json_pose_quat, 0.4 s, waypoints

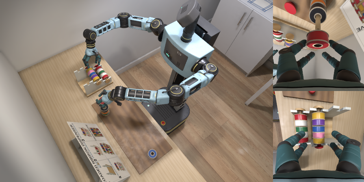R 545 -376 187, 25 31 -92, 97 0 26, 66, tips 19 -41 131, 19 41 131, -19 41 131, -19 -41 131. L 651 -73 213, 34 -54 -77, 85 53 0, 51, tips 19 31 131, 19 -36 131, -19 -18 129, -19 18 129. Base. Camera 860 524 1333, -33 -40 -86, -81 59 4
{"right": {"position": [0.545, -0.376, 0.187], "rotation": [0.020, -0.677, -0.707, -0.202], "gripper": 0.066, "thumb": [0.019, -0.041, 0.131], "index": [0.019, 0.041, 0.131], "middle": [-0.019, 0.041, 0.131], "ring": [-0.019, -0.041, 0.131]}, "left": {"position": [0.651, -0.073, 0.213], "rotation": [0.296, 0.457, 0.823, -0.163], "gripper": 0.051, "thumb": [0.019, 0.031, 0.131], "index": [0.019, -0.036, 0.131], "middle": [-0.019, -0.018, 0.129], "ring": [-0.019, 0.018, 0.129]}, "base": [0.000, 0.000, 0.000]}

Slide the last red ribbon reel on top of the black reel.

{"right": {"position": [0.545, -0.376, 0.186], "rotation": [0.023, -0.674, -0.710, -0.204], "thumb": [0.019, -0.042, 0.131], "middle": [-0.019, 0.042, 0.131], "ring": [-0.019, -0.042, 0.131]}, "left": {"position": [0.651, -0.074, 0.174], "rotation": [0.297, 0.455, 0.823, -0.165], "gripper": 0.035, "thumb": [0.019, 0.021, 0.129], "index": [0.019, -0.020, 0.129]}}
